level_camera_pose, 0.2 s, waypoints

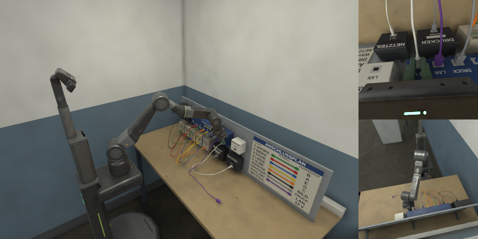R 284 837 1275, 32 92 21, -55 0 84, 11. Base. Camera 1053, -1 45 89, 100 3 0
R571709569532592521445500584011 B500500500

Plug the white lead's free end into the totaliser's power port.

R571709568531593521445499584030 B499500500
